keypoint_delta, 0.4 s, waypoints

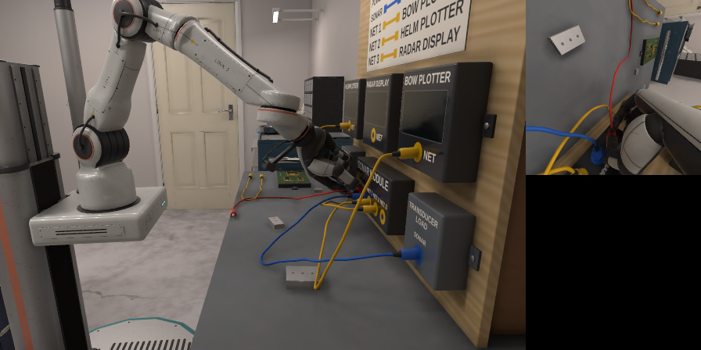R 228 238 805, 81 55 -21, 0 36 93, 1, tips 25 49 153, 28 81 156, 9 62 96, -14 58 84, -31 59 76. Base. Camera 1175, 0 23 97, 100 1 0

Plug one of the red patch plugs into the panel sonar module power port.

R489490503499498485499509513t499492501i496511500m500500509r500500506l500499504 B500500500
